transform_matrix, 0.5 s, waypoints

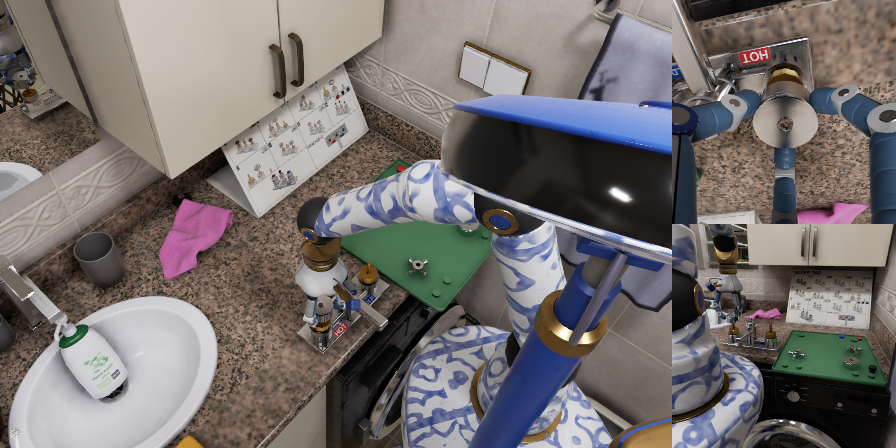R 310 292 116, 0 0 -100, 12 99 0, 42, tips 0 -28 146, 26 14 146, -25 15 146. Base. Camera -260 428 1071, 61 -17 -77, -26 -97 1
matrix: -0.993 0.117 -0.004 0.310 0.117 0.993 0.001 0.292 0.004 0.000 -1.000 0.116; gripper: 0.042; thumb: 0.000 -0.028 0.146; index: 0.026 0.014 0.146; middle: -0.025 0.015 0.146
base: 0.000 0.000 0.000

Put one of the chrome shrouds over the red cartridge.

matrix: -0.993 0.118 -0.004 0.311 0.118 0.993 0.002 0.292 0.004 0.002 -1.000 0.073; gripper: 0.027; thumb: 0.000 -0.015 0.142; index: 0.010 0.005 0.140; middle: -0.010 0.007 0.140
